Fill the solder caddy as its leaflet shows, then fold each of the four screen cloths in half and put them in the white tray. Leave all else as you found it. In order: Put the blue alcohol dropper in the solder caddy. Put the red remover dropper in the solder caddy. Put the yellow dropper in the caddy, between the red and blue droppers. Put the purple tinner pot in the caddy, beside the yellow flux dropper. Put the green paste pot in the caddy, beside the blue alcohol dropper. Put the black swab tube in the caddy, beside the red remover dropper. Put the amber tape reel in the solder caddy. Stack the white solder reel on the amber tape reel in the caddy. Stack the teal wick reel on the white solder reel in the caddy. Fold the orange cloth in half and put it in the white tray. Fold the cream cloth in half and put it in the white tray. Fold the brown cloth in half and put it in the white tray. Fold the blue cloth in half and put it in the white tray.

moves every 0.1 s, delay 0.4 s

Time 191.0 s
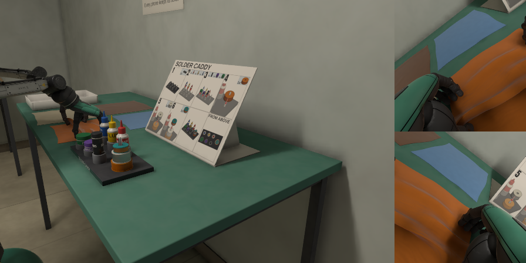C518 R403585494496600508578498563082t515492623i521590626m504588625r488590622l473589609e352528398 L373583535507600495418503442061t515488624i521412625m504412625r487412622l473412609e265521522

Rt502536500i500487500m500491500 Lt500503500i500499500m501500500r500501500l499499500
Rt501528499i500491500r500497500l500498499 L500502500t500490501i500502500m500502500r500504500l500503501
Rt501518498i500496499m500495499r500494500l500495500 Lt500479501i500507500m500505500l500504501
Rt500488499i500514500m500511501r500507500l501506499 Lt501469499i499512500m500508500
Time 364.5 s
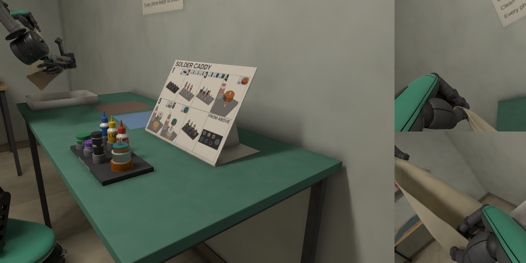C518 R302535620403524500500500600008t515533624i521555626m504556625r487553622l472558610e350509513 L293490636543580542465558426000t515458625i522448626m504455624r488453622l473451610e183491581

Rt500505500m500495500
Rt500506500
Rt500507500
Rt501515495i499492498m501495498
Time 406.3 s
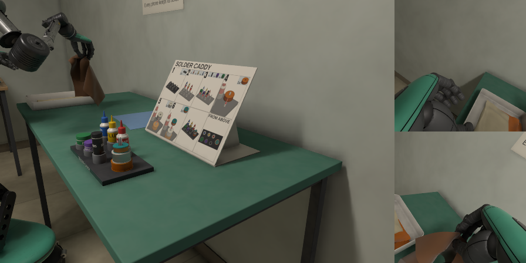C518 R362523603500596528540474588000t517544622i522558625m504560625r487555622l472556609e363512489 L254533640582557497491509401040t515480624i521426625m504425625r488425622l472424609e150489563

R495494499
R497496500501498501500
R498498500
hold
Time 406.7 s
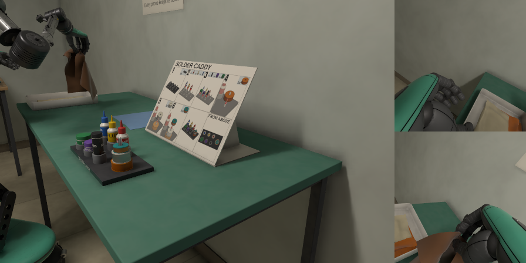C518 R357516603496595532527470591000t517545622i522558625m504560625r487555622l472556609e365510487 L254533640582557497491509401040t515480624i521426625m504425625r488425622l472424609e150489563

hold
hold
hold
hold
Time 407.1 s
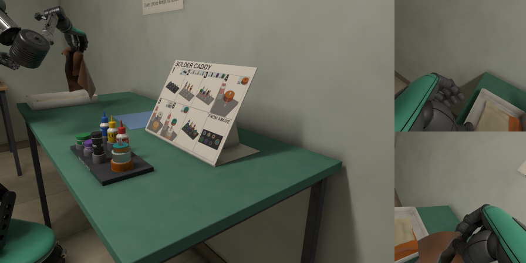C518 R356515602495594533525469592000t517545622i522558625m504560625r487555622l472556609e365510487 L254533640582557497491509401040t515480624i521426625m504425625r488425622l472424609e150489563

hold
hold
hold
hold
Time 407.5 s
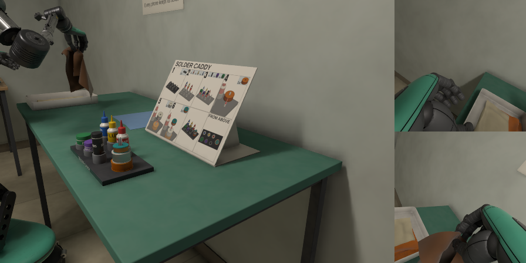C518 R356515602495594533525469592000t517545622i522558625m504560625r487555622l472556609e365510487 L254533640582557497491509401040t515480624i521426625m504425625r488425622l472424609e150489563

hold
hold
hold
hold
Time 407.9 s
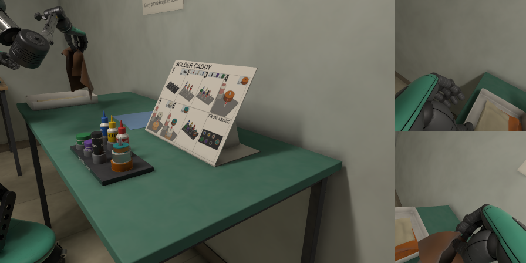C518 R356515602495594533525469592000t517545622i522558625m504560625r487555622l472556609e365510487 L254533640582557497491509401040t515480624i521426625m504425625r488425622l472424609e150489563

hold
hold
hold
hold
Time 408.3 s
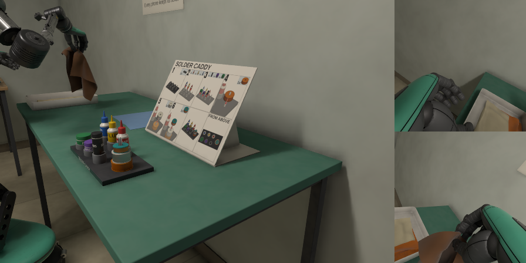C518 R356515602495594533525469592000t517545622i522558625m504560625r487555622l472556609e365510487 L254533640582557497491509401040t515480624i521426625m504425625r488425622l472424609e150489563

hold
hold
hold
hold
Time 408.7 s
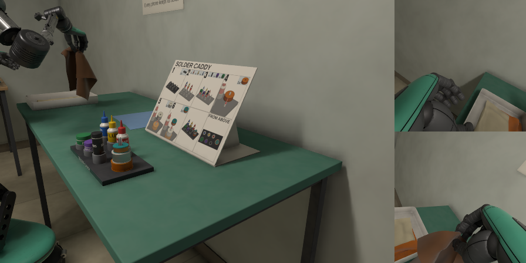C518 R356515602495594533525469592000t517545622i522558625m504560625r487555622l472556609e365510487 L254533640582557497491509401040t515480624i521426625m504425625r488425622l472424609e150489563

hold
hold
hold
hold
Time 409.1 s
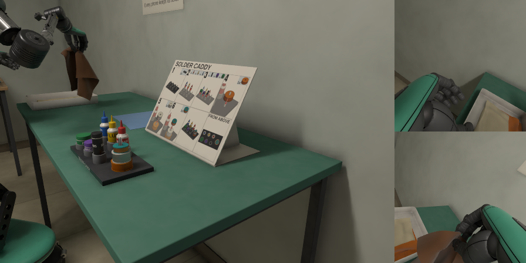C518 R356515602495594533525469592000t517545622i522558625m504560625r487555622l472556609e365510487 L254533640582557497491509401040t515480624i521426625m504425625r488425622l472424609e150489563

hold
hold
hold
hold
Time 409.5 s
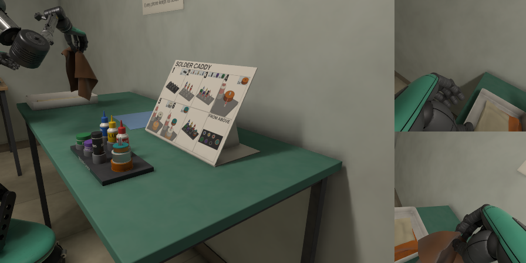C518 R356515602495594533525469592000t517545622i522558625m504560625r487555622l472556609e365510487 L254533640582557497491509401040t515480624i521426625m504425625r488425622l472424609e150489563

hold
hold
hold
hold
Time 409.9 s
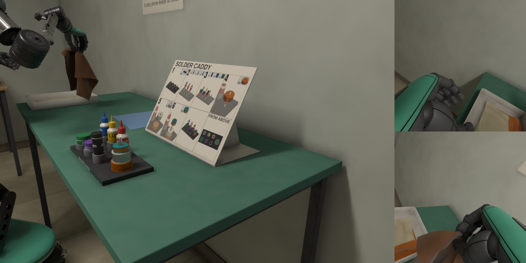C518 R356515602495594533525469592000t517545622i522558625m504560625r487555622l472556609e365510487 L254533640582557497491509401040t515480624i521426625m504425625r488425622l472424609e150489563

hold
hold
hold
hold
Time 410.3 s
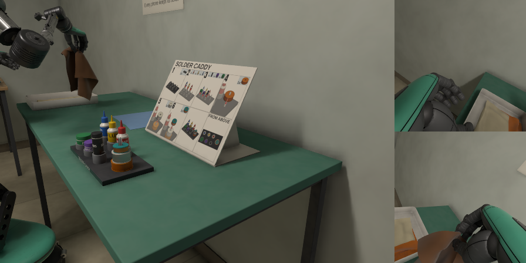C518 R356515602495594533525469592000t517545622i522558625m504560625r487555622l472556609e365510487 L254533640582557497491509401040t515480624i521426625m504425625r488425622l472424609e150489563

hold
hold
hold
hold
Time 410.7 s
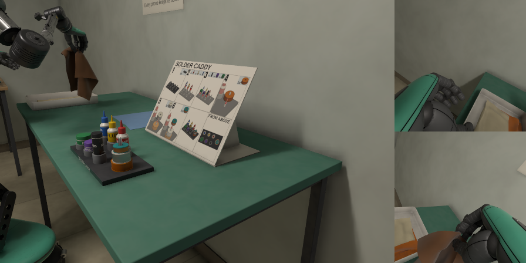C518 R356515602495594533525469592000t517545622i522558625m504560625r487555622l472556609e365510487 L254533640582557497491509401040t515480624i521426625m504425625r488425622l472424609e150489563

hold
hold
hold
hold
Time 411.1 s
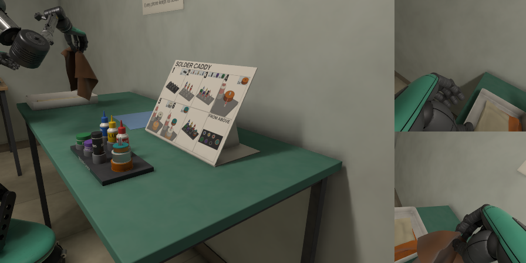C518 R356515602495594533525469592000t517545622i522558625m504560625r487555622l472556609e365510487 L254533640582557497491509401040t515480624i521426625m504425625r488425622l472424609e150489563

hold
hold
hold
hold
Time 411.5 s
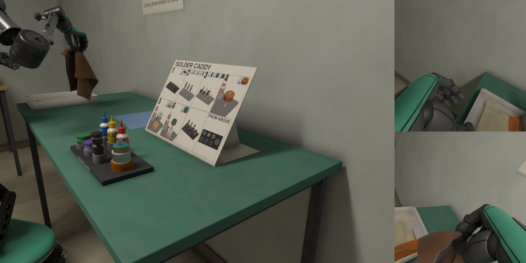C518 R356515602495594533525469592000t517545622i522558625m504560625r487555622l472556609e365510487 L254533640582557497491509401040t515480624i521426625m504425625r488425622l472424609e150489563

hold
hold
hold
hold
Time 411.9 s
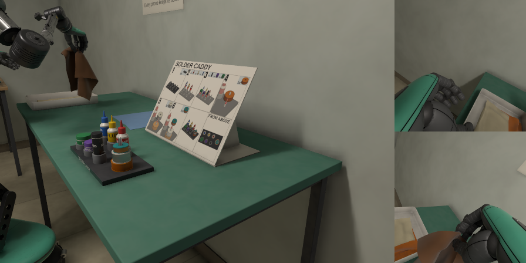C518 R356515602495594533525469592000t517545622i522558625m504560625r487555622l472556609e365510487 L254533640582557497491509401040t515480624i521426625m504425625r488425622l472424609e150489563

R500498500 L500498500
R500492500e498496501 L500493500e501498497
R500484500e495490502 L500484500e502493495
R500477500e494484502 L500478499e502487494
R500477499e495482502 L500477499e503486494
R500480499e495483501 L500480500e503488494
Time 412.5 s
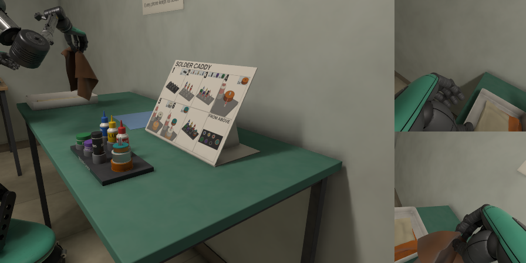C518 R356515602495594533525469592000t517545622i522558625m504560625r487555622l472556609e365510487 L254533640582557497491509401040t515480624i521426625m504425625r488425622l472424609e150489563

R500486500e494486500 L500486500e504492495
R500494501e495494500 L500494500e503499495
Re497500500
hold
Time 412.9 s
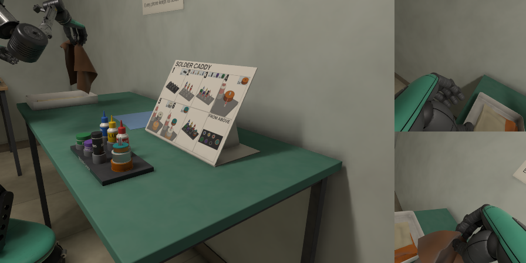C518 R356505602495594533525469592000t517545622i522558625m504560625r487555622l472556609e363502488 L254523640582557497491509401040t515480624i521426625m504425625r488425622l472424609e151484560

hold
hold
hold
hold
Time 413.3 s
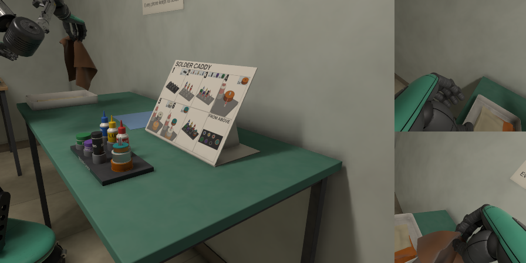C518 R356503602495594533525469592000t517545622i522558625m504560625r487555622l472556609e361501488 L254521640582557497491508401040t515480624i521426625m504425625r488425622l472424609e152483559

hold
hold
hold
hold
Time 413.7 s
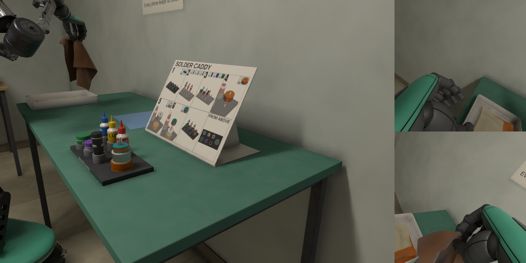C518 R356503602495594533525469592000t517545622i522558625m504560625r487555622l472556609e362501488 L254521640582557497491508401040t515480624i521426625m504425625r488425622l472424609e152483559

hold
hold
hold
hold
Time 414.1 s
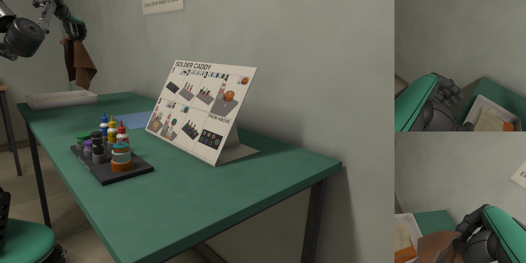C518 R356503602495594533525469592000t517545622i522558625m504560625r487555622l472556609e362501488 L254521640582557497491509401040t515480624i521426625m504425625r488425622l472424609e152483559

hold
hold
hold
hold
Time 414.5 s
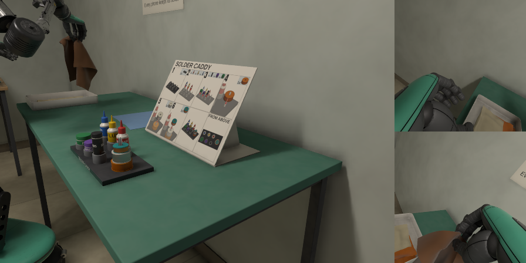C518 R356503602495594533525469592000t517545622i522558625m504560625r487555622l472556609e362501488 L254521640582557497491509401040t515480624i521426625m504425625r488425622l472424609e152483559

hold
hold
hold
hold
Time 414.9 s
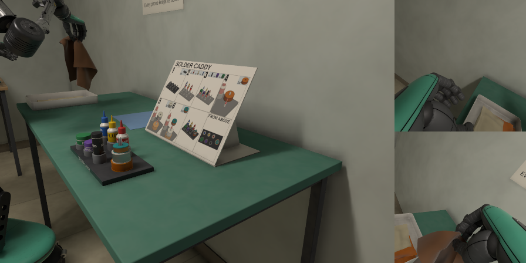C518 R356502602495594533525469592000t517545622i522558625m504560625r487555622l472556609e362501488 L254521640582557497491509401040t515480624i521426625m504425625r488425622l472424609e152483559

Ll500499500
L502499500499500500500t500502500i500498500m500498500r500498500l500497500
R500499500500499500500 L504499499498500500500
R499499501500498500500 L507498499496501499500
R498500502500498499500 L510498498493502499500
R497500502500498500500 L514497497490502499500
R497499502500497500500 L517497496488503498500
R497499503500496500500 L519496495487503498500
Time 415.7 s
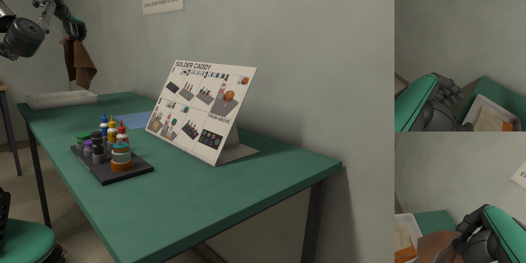C518 R355502603494594533524469592000t517545622i522558625m504560625r487555622l472556609e362501488 L255521639582557496491506401043t515482624i521424625m504424625r488423622l472421609e153484560

R497500503500496500500 L520496495487504498500
R496500503500496500500 L520496495487504498500
R496500503500496500500 L521496495486503498500
R496499503500496500500 L521497495486503499500
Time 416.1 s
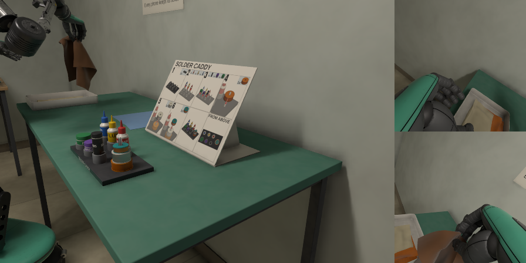C518 R354502603493594533520469593000t517545622i522558625m504560625r487555622l472556609e363500489 L262520637583553484487491401044t515482624i521424625m504423625r488423622l472421609e157485564

R497499503500496500500 L521496495487504498500
R497500503500496500500 L521496495487504498500
R496500503500496500500 L521496494486503498500
R496499503500496500500 L521497494486503498500
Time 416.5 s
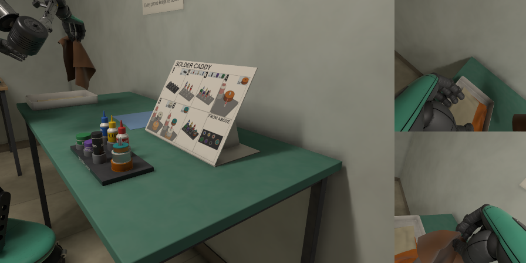C518 R353502605491594532515469594000t517545622i522558625m504560625r487555622l472556609e364499490 L271518635584546470481472406044t515482624i521424625m504423625r488423622l472421609e164488569

R496499503500496500500 L520497495486503498500
R496500503500496500500 L520497495487504499500
R496500503500496500500 L521497494487504499500
R497499503501496501500 L521497494486503498500
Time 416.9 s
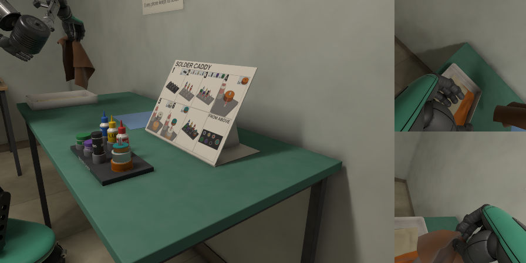C518 R351502606490594532510469595000t517545622i522558625m504560625r487555622l472556609e365499491 L279516632583537458476456413044t515482624i521424625m504423625r488423622l472421609e169490573

R497499503501496501500 L521497495486503498500
R496500503500496500500 L521497495487503498500
R496500503500496500500 L521497494487503498500
R497499503500496500500 L521497494486503498500
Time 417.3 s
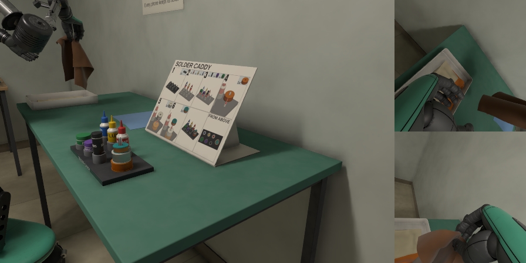C518 R350502607488594531504470595000t517545622i522558625m504560625r487555622l472556609e366498493 L287514629581526447470440425044t515482624i521424625m504423625r488423622l472421609e178492578

R496499503500496500500 L521497494486504498500
R496500503500496500500 L521497494487504498500
R496500503500496500500 L521497494487503498500
R497499503500496500500 L521497494486503498500
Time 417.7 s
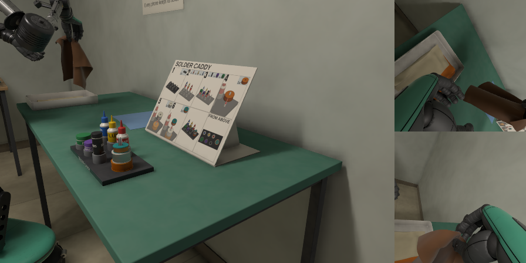C518 R348502609485594531498469595000t517545622i522558625m504559625r487555622l472556609e367497495 L298513626579509439465426443044t515482624i521424625m504423625r488423622l472421609e191494582

R496499503500496500500 L520497494486503498500
R496500502500496500500 L520498493487503499500
R497499502500497500500 L519498494488503499500
R498499502500497500500 L516498495490502499500
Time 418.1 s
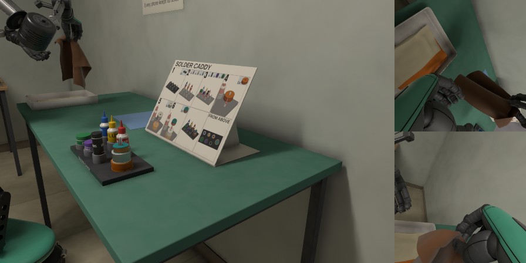C518 R346502610484594529492469595000t517545622i522558625m504559625r487555622l472556609e368496497 L307511623575494435460417461044t515482624i521424625m504423625r488423622l472421609e201494584

R497500502 L512498496492502499500
R498500501500499500500 L508498497495501499500
R499499501500499500500 L505499499497501499500
hold
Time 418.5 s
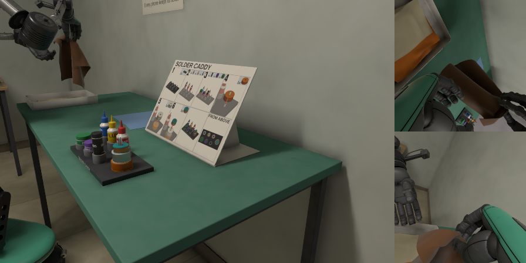C518 R345502611483594528488469594000t517545622i522558625m504559625r487555622l472556609e369496498 L314510621572481434457413478044t515482624i521424625m504423625r488423622l472421609e209493584

hold
hold
hold
hold
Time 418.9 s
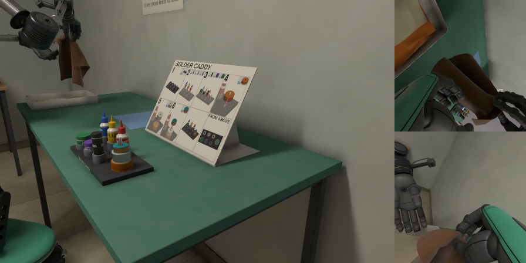C518 R344502612482594528485469594000t517545622i522558625m504559625r487555622l472556609e369495499 L318509620570474434455412487044t515482624i521424625m504423625r488423622l472421609e215492585

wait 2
L500499499
Lt500498500r500502500l500502500
L500499500501500499500t501492499i500503500m500501500
L502499499502501498500t500498500i500501500m500500501
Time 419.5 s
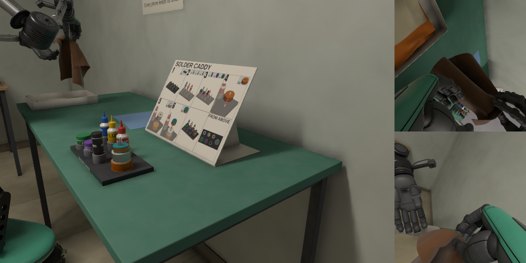C518 R344502612482594528485469594000t517545622i522558625m504559625r487555622l472556609e369495499 L318509620570474434455412487044t515482624i521424625m504423625r488423622l472421609e215492585

L503498498502502496500t500494499i500503500m500502500
L505497497503502494500t500503500i500500501
L507496496505503493500i500500501
L510495492505504492500i500499500
L514491487505504492500
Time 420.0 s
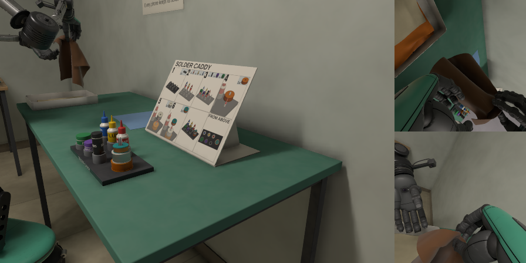C518 R344502612482594528485469594000t517545622i522558625m504559625r487555622l472556609e369495499 L318509619569474433453413486038t515478624i521426625m504424626r488425622l472423609e216493584

L516490483504502494500e504503497
L517489480e500504497
L515491480
L512492483
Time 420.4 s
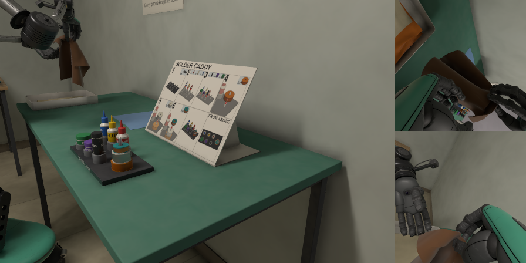C518 R344502612482594528485469594000t517545622i522558625m504559625r487555622l472556609e369495499 L321507617564471428444419483039t515480624i521426626m504425625r488425622l472423609e219493584

L509495488
L506497493
L503498496
hold
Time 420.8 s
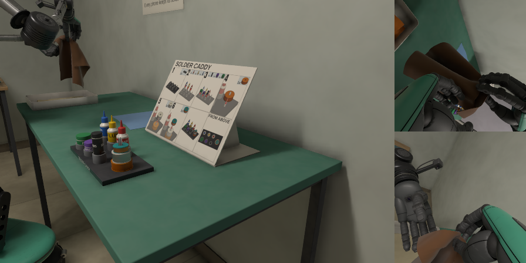C518 R344502612482594528485469594000t517545622i522558625m504559625r487555622l472556609e369495499 L329502608561471426440422481040t515480624i521425625m504425625r488425622l472423609e220495582

hold
hold
hold
hold
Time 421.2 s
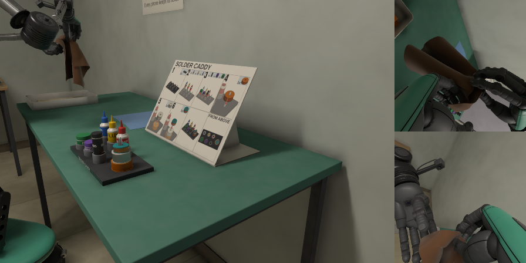C518 R344502612482594528485469594000t517545622i522558625m504559625r487555622l472556609e369495499 L331501605561470426440422482040t515480624i521425625m504425625r488425622l472423609e220495581

hold
hold
hold
hold
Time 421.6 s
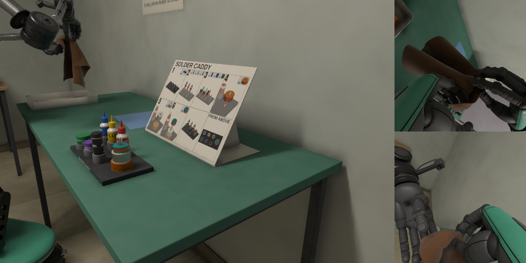C518 R344502612482594528485469594000t517545622i522558625m504559625r487555622l472556609e369495499 L331501605561470426440422482040t515480624i521425625m504425625r488425622l472423609e220495581

hold
hold
hold
hold
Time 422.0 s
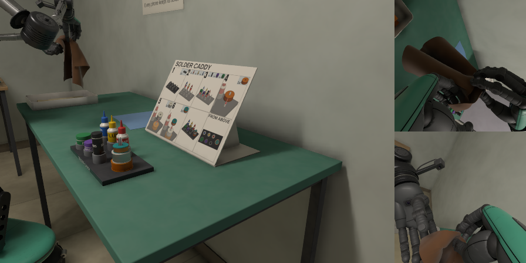C518 R344502612482594528485469594000t517545622i522558625m504559625r487555622l472556609e369495499 L331501605561470426440422482040t515480624i521425625m504425625r488425622l472423609e220495581

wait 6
Lt500498500i500504500m500503500r500504500l500504500
Lt500496500i500505500m500505500r500506500l500506500
Li500505500l500506500
Lt500497500i500505500m500505500r500506500l501506500
Lt500497500i500505500m500505500r500506500l501505500
